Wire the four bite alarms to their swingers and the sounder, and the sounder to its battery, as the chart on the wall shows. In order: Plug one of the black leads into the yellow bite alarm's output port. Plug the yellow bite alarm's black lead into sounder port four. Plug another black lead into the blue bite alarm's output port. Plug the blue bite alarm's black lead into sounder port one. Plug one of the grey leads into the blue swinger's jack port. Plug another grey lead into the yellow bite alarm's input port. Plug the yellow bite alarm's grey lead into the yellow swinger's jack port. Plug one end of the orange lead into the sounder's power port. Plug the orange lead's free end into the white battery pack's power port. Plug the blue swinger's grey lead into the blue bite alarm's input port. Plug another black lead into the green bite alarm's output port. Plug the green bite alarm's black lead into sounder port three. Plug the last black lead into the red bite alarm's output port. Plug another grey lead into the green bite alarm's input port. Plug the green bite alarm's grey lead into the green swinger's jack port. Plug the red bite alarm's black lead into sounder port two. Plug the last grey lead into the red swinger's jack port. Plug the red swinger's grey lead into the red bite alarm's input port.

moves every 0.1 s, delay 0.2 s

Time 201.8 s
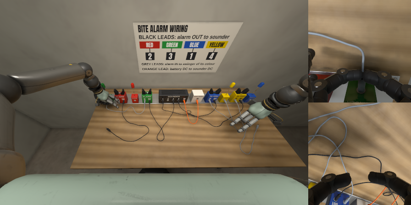C552 R630633326486599509424495436024t500478629i523602630m500520630r477603629e647550247 L415654368505600504400505504000t500513630i523422645m500497633r477421645e386552302 E500552

Lt500489492i500494496m500516485r500495497
Lt500499497i500483490m500498494r500486492
Lt500507499i500482489m500485498r500481489
Lt500509500i500486491m500483499r500483489
Lt500509501i500490492m500484501r500488491
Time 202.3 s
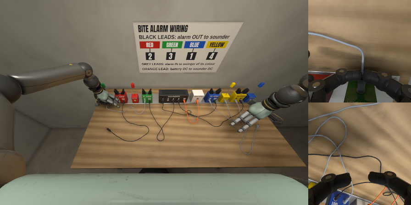C552 R630633326486599509424495436024t500478629i523602630m500520630r477603629e647550247 L415654368505600504400505504003t500514628i523409638m500493629r477410638e386552302 E500552

L499499500t500505501i500493494m500493501
Lt500502500i500495496
hold
hold
hold
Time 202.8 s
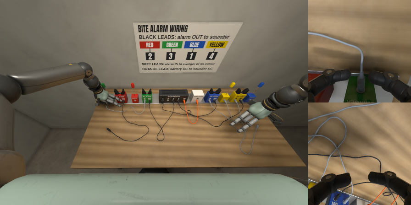C552 R630633326486599509424495436024t500478629i523602630m500520630r477603629e646550247 L415654369505600504400504504025t500522629i523397629m500480631r477398629e386552303 E500552

hold
L499498498
L500491495
L499481491
L496471482500503499500
L492466473501507499500
L485474462502514499500
L478484455503520499500
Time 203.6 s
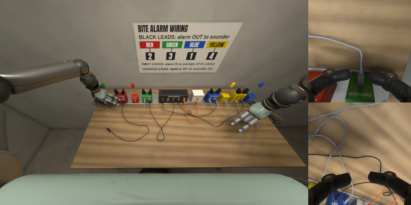C552 R630633326486599509424495436024t500478629i523602630m500520630r477603629e646550247 L414644363505600505400505507025t500522629i523397629m500480631r477398629e378546295 E500552

L475489452503523499500
L475489452503523499500e471499449
L476489453503523498500
L478490456502521498500
L483493465501517499500
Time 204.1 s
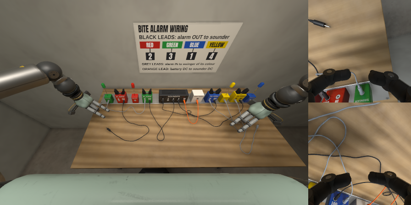C552 R630634326486599509424495436024t500478629i523602630m500520630r477603629e647550248 L403636339509599509411504545025t500522629i523397629m500480631r477398629e361546267 E500552

L488494477501512499500
L494497488
hold
L500500500500500500500
hold
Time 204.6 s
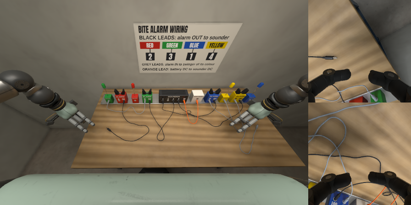C552 R630634327487599509424495436024t500478629i523602630m500520630r477603629e647550248 L396633326513599509423505564025t500522629i523397629m500480631r477398629e357549254 E500552

B500501500
L500499498 B500510500
B500525500
B499539500
B499546501
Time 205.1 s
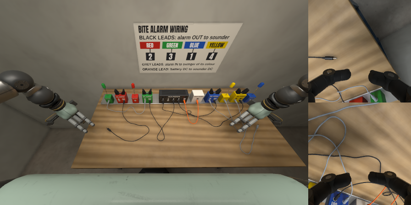C552 R630634327486599509424495436024t500478629i523602630m500520630r477603629e642550248 L395633326512599509423504564025t500522629i523397629m500480631r477398629e353549254 E500552

B499545501
B499537500
B500520500
hold
hold
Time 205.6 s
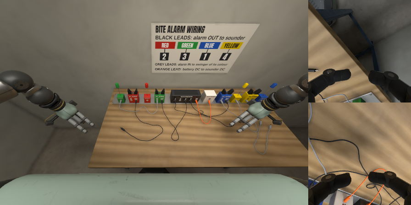C552 R632632326487599509424496436024t500478629i523602630m500520630r477603629e649550248 L397634326514599509423505564025t500522629i523397629m500480631r477398629e360549254 E500552

hold
hold
hold
hold
hold
